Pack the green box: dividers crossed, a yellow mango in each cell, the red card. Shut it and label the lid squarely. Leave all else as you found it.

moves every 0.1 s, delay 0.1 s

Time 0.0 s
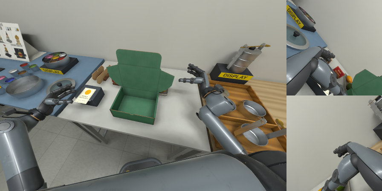C551 R558583355421509561559486579096t517487622i529606624m506607625r482607621e602603223 L406594328590504544544495410096t517513622i529394624m506393625r482393621e422620213

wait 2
Rr501490501
Rr504458495
Rr505436468
Rr504446448
Rr501474452
hold
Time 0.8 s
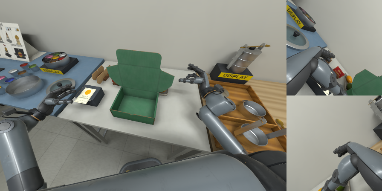C551 R558583355421509561559486579096t517487622i529606624m506607625r487544594e602603223 L406594328590504544544495410096t517513622i529394624m506393625r482393621e422620213

Rr500500492
Rr500500497
hold
Lr501511502
Lr504542495
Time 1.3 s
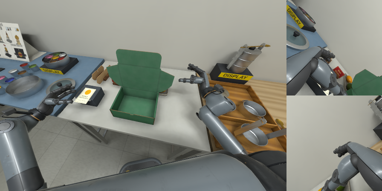C551 R558583355421509561559486579096t517487622i529606624m506607625r487540567e602603223 L406594328590504544544495410096t517513622i529394624m506393625r482393621e422620213

Lr505564468
Lr504554450
Lr501527455
hold
Lr500501492
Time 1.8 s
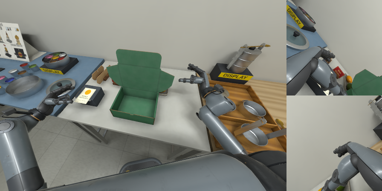C551 R558583355421509561559486579096t517487622i529606624m506607625r487540566e602603223 L406594328590504544544495410096t517513622i529394624m506393625r487461574e422620213

Lr500500495
R500499500 L500499500r500499496
R500495500e500495500 L500495500e500495500
R500490500e500490500 L500490500e500490500
R500485500e499485500 L500485500e500485500
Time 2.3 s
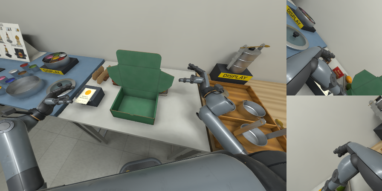C551 R558583355421509561559486579096t517487622i529606624m506607625r487540566e602604223 L406594328590504544544495410096t517513622i529394624m506393625r487460567e422621213

R500482500e500482500 L500482500e500481500
R500478500e501479500 L500478500e500479500
R500474500e503477501 L500474500e499479500
R500475500e503477501 L500475500e498479500
R500479500e501479500 L500478500e500479500
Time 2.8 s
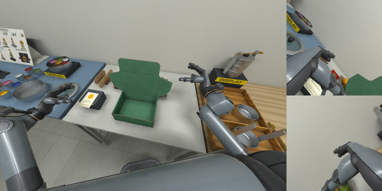C551 R558581355421509561559486579096t517487622i529606624m506607625r487540566e603604223 L406593328590504544544495410096t517513622i529394624m506393625r487460567e422622214

R500480500e499480499 L500480500e501479500
R500480500e499480499 L500480500e501479500
R500479500e500479500 L500480500e500479500
R500479500e500479500 L500479500e500479500
R500478499e500479500 L500478500e500479500
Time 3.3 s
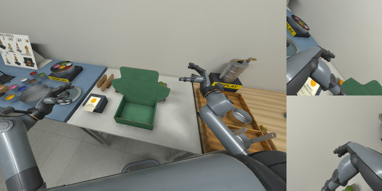C551 R558581355421509561559486579096t517487622i529606624m506607625r487540566e603604224 L406593328590504544544495410096t517513622i529394624m506393625r487460567e422622214

R500479499e500480500 L500479500e500479500
R500481500e499480500 L500481499e500480500
R500480500e500480500 L500480500e500480500
R500480500e500480500 L500480500e500480500
R500480500e500480500 L500480500e500480500
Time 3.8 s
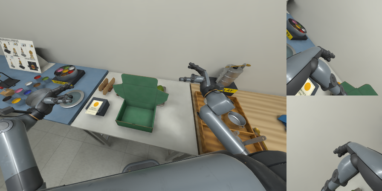C551 R558581355421509561559486579096t517487622i529606624m506607625r487540566e603603224 L406592328590504544544495410096t517513622i529394624m506393625r487460567e422621214

R500481500e499481500 L500481500e500480500
R500481500e499481500 L500481500e500480500
R500480500e500480500 L500480500e500480500
R500479500e500480500 L500479500e500480500
R500479500e500480500 L500479500e500480500
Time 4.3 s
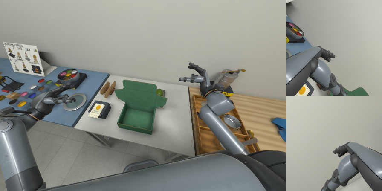C551 R558581355421509561559486579096t517487622i529606624m506607625r487540566e603604223 L406593328590504544544495410096t517513622i529394624m506393625r487460567e422621214

R500480500e500480500 L500480500e500480500
R500480500e500480500 L500480500e500480500
R500481500e499480500 L500481500e501480500
R500483500e498481499 L500483500e501480500
R500486500e496483498 L500486500e502480499
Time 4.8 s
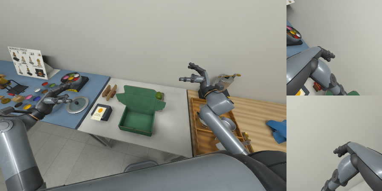C551 R558581355421509561559486579096t517487622i529606624m506607625r487540566e603602224 L406593328590504544544495410096t517513622i529394624m506393625r487460567e422620214

R500490500e497488499 L500490500e502486499
hold
L500499500
R500499500 L500499500
hold
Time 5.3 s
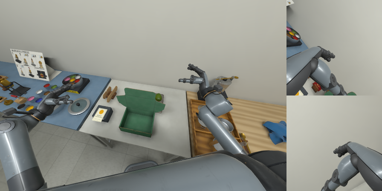C551 R558583355421509561559486579096t517487622i529606624m506607625r487540566e602603223 L406595328590504544544495410096t517513622i529394624m506393625r487460567e422620213

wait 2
B500500503
B500500511
B500500522
R499499500 L499500499 B500500534
R498499500 B500500543
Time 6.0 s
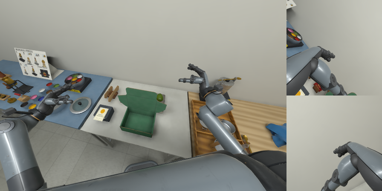C551 R558583355421509561559486579096t517487622i529606623m506607625r487540566e602603223 L406594328590504544544495410096t517513622i529394624m506393625r487460567e422620213

L498500499 B500500551
B500500557
B500500564
R499500500 L500499499 B500500570
B500500575
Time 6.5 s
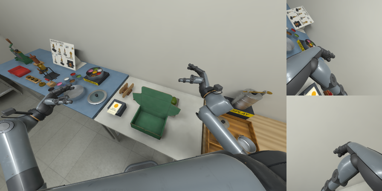C551 R557583355421509561559486579096t517487622i529606623m506607625r487540566e602603223 L406594328590504544544495410096t517513622i529394624m506393625r487460567e422620213

B500500578
B500500580
R500499500 B500500580
B500500580
B500500578
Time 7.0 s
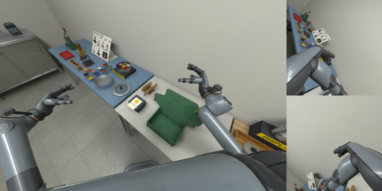C551 R557583355421509561559486579096t517487622i529606623m506607625r487540566e602604223 L406594328590504544544495410096t517513622i529394624m506393625r487460567e422620213

B500500574
B500500569
B500500563
R501500500 B500500557
B500500548
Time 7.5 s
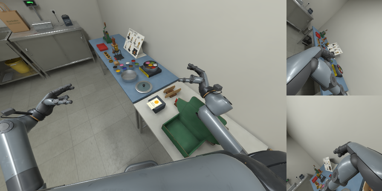C551 R557583355421509561559486579096t517487622i529606623m506607625r487540566e602604223 L406594328590504544544495410096t517513622i529394624m506393625r487460567e422620213

B500500539
R501500499 L501500501 B500500530
B500500520
B500500510
R502500500 L501499501 B504500502
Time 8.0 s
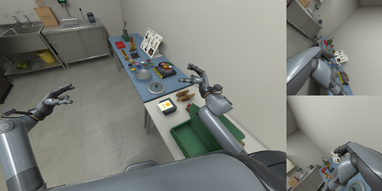C551 R557583355421509561559486579096t517487622i529606623m506607625r487540566e602603223 L406594328590504544544495410096t517513622i529394624m506393625r487460567e422620213

B513500499
L501501502 B526500499
B538500499
B548500500
B556500500
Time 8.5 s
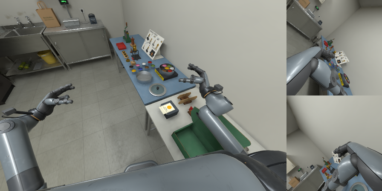C551 R558582356421509561559485579096t517487622i529606623m506607625r487540566e602603225 L406594329590504544544495411096t517513622i529394624m506393625r487460567e422621215

B561500500
R500500500 B563500500
B562500500
B558500500
B551500500
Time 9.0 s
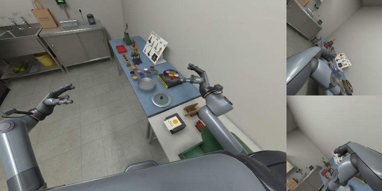C551 R558583355421509561559486579096t517487622i529606623m506607625r487540566e602603223 L406594328590504544544495410096t517513622i529394624m506393625r487460567e422620213

B542500500
B531500500
B518500500
B506500499
B500500496
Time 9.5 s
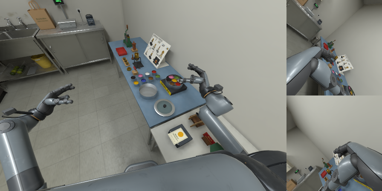C551 R558583355421509561559486579096t517487622i529606623m506607625r487540566e603603222 L406595328590504544544494410096t517513622i529394623m506393625r487460567e422620212

B499500490
L500499499 B500500484
B500500477
L501501503 B500500472
R501500500 B500500466
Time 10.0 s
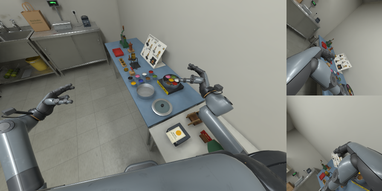C551 R558583355421509561559486579096t517487622i529606623m506607625r487540566e602603223 L406594328590504544544495410096t517513622i529394623m506393625r487460567e422620214

B500500461
B500500456
B500500452
L500500502 B500500447
B500500442
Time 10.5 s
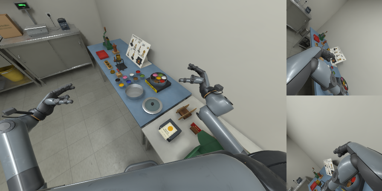C551 R558583355421509561559486579096t517487622i529606623m506607625r487540566e602603223 L406594328590504544544495410096t517513622i529394623m506393625r487460567e422621214

R501500499 B500500437
B500500434
B500500430
R501500500 L501500500 B500500427
B500500423
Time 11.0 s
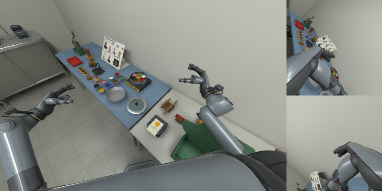C551 R558583355421509561559486579096t517487622i529606623m506607625r487540566e602603223 L406594329590504544544495410096t517513622i529394623m506393625r487460567e422621214

B500500421
B500500418
B500500417
B500500415
B500500415
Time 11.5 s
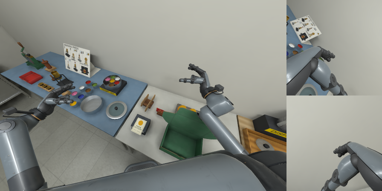C551 R558583355421509561559486579096t517487622i529606623m506607625r487540566e602603223 L406594329590504544544495410096t517513622i529394623m506393625r487460567e422621214

B500500414
B500500414
B500500414
B500500415
B500500416
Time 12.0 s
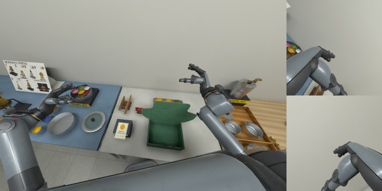C551 R558583355421509561559486579096t517487622i529606623m506607625r487540566e603603223 L406594329590504544544495410096t517513622i529394623m506393625r487460567e422621214

B500500418
B500500420
B500500422
B500500425
B500500429
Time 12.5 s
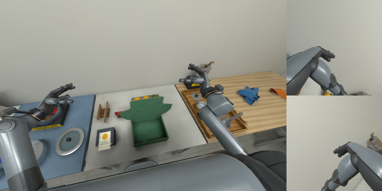C551 R558583355421509561559486579096t517487622i529606623m506607625r487540566e602603223 L406594329590504544544495410096t517513622i529394623m506393625r487460567e422621214

B500500432
B500500436
B500500440
R499500500 B500500445
L499500499 B500500450
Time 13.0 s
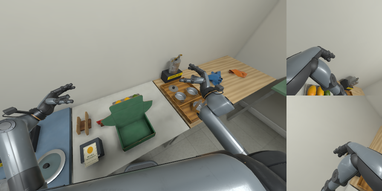C551 R558583355421509561559486579096t517487622i529606623m506607625r487540566e602603223 L406594329590504544544495410096t517513622i529394623m506393625r487460567e422621214

B500500455
B500500460
B500500465
B500500471
R499500500 B500500477
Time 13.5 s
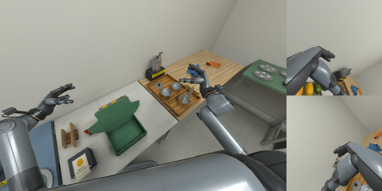C551 R558583355421509561559486579096t517487622i529606623m506607625r487540566e602603223 L406594328590504544544495410096t517513622i529394623m506393625r487460567e422621214

B500500483
L499500499 B500500488
R499499500
hold
hold
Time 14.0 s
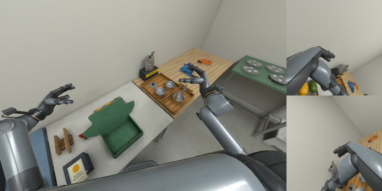C551 R558583355421509561559486579096t517487622i529606623m506607625r487540566e602603223 L406594328590504544544495410096t517513622i529394623m506393625r487460567e422620213

hold
hold
hold
R504509492504497494500t500503501i500497501m500497500 L496507494502502507500t500497501i500503501m500503500
R507518485508494487500t500508502i499492501m500491500 L492515488504504515500t500492502i499508501m500509500
R508521482509493484500t500512502i499489501m500488500 L491517485505505517500t500488502i499511501m500512500
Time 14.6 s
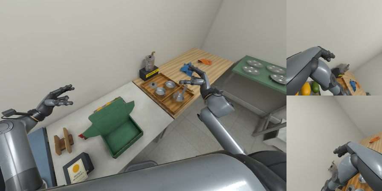C551 R559586353420512559556479580096t517488622i529604624m506606625r487540566e602603221 L405597326590509542543500410096t517512622i529396624m506395625r487460567e422620213

R508521482509493485500t500510501i499488500m500488500 L491517485505505517500t500490501i499512500m500512500
R508522482509493485500t500511500i499489500m500488500 L491517486505506517500t500489500i499511500m500512500
R508522482509493485500t500510500i499488500m500488500 L491518486505506517500t500490500i499512500m500512500
R508521483509493485500t500510500i499488500m500488500 L491518486505505517500t500490500i499512500m500512500
R508521482509493485500t500511500i499489500m500488500 L491517486505505517500t500489500i499511500m500512500
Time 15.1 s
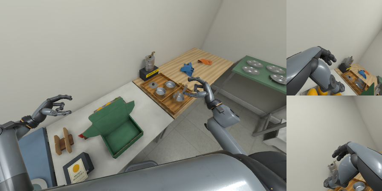C551 R563598343419526552535451580064t517505624i527585625m506586625r487540566e600600212 L400607318587535536530521407064t517495624i527415625m506414625r487460567e418618210

R508521481509493485500t500510500i499488500m500488500 L492517485505506517500t500490500i499512500m500512500
R509521481509493485500t500509500i499488500m500488500 L492518485505506517500t500491500i499512500m500512500
R508521482509493485500t500509500i499495500m500495500 L491518486506506517500t500491500i499505500m500505500
R508521482509493485500t500510500i500495500m500495500e496500495 L491517486505506517500t500490500i500505500m500505500
R508521481509493485500t500503499i500497499m500497499 L491518486505505517500t500497499i500503499m500503499r500500499
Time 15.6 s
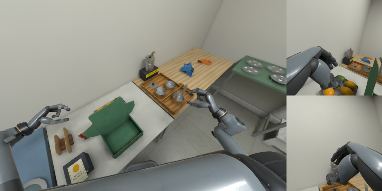C551 R567610332422540548508431572035t517519624i526570625m506571625r487540566e598599208 L395618310575558533511538408035t517481624i526430625m506429625r487460567e417617207

R508522481509493485500t501512497i499491498m500491498r500500498 L491518485505505517500t501488497i499509498m500509498r500500497
R508522481509493485500t500503500i500499500m500498500r500500501 L492518485505506517500t500497500i500501500m500501500r500499500
R508521481509493485500t500510498i500497499m500497499r500500499 L492518485505506517500t500490498i500503499m500503499r500500499
R508521481509493485500t499497501i500504501m500503501r500500501 L491518486506506516500t499503501i500496501m500497501r500500502
R508522481509493485500t499497501 L491518486505506516500t499503501
